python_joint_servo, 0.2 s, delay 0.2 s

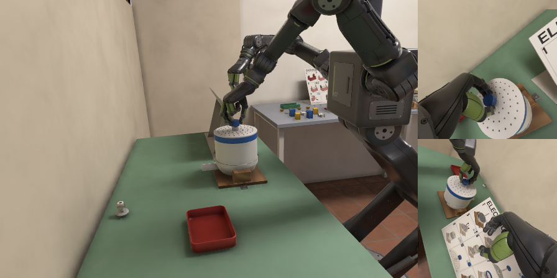R joints 138 63 -123 113 112 -55 1, 445 -221 271, 0 1 -100, 72 69 1, 32, tips 15 23 124, 23 70 125, 6 70 125, -10 40 66, -22 39 59. L joints 141 12 -138 111 87 -48 101, 490 67 206, 1 -1 -100, -99 -13 -1, 23, tips 15 -27 124, 24 -65 126, 6 -66 125, -10 -43 56, -22 -42 51. Torso joints 397. Base. Camera 535 1030 457, 5 -95 -31, -100 -3 -7
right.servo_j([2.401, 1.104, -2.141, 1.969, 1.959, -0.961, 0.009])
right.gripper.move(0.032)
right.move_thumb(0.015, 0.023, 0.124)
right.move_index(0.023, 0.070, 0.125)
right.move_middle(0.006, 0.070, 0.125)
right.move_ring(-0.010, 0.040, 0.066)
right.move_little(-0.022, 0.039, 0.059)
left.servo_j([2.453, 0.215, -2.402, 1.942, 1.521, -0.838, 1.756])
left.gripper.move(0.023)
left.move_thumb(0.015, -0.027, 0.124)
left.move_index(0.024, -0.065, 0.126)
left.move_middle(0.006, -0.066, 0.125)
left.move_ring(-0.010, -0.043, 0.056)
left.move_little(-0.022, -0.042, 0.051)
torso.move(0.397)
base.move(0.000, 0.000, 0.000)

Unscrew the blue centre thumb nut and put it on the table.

right.servo_j([2.399, 1.104, -2.142, 1.969, 1.958, -0.959, 0.009])
right.move_little(-0.021, 0.039, 0.059)
left.servo_j([2.164, 0.112, -2.097, 1.610, 1.698, -1.603, 2.340])
left.gripper.move(0.009)
left.move_thumb(0.018, -0.049, 0.117)
left.move_index(0.022, -0.054, 0.122)
left.move_middle(0.006, -0.057, 0.122)
left.move_ring(-0.010, -0.043, 0.055)
left.move_little(-0.021, -0.042, 0.051)
torso.move(0.398)
